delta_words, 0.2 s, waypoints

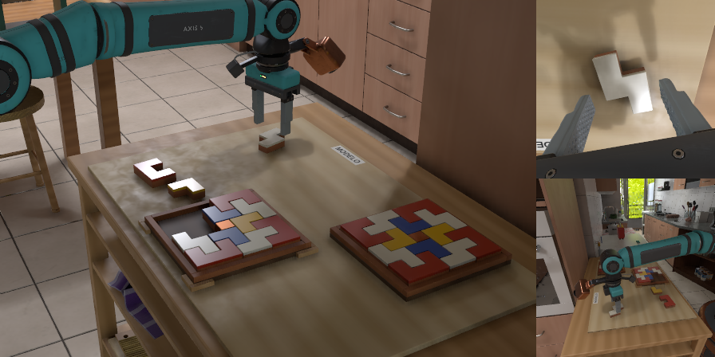R 6 646 1460, -1 100 0, -69 -1 73, 67. Camera 704, 0 47 88, 100 0 0

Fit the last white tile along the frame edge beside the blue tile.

R down 6 tipaway 0
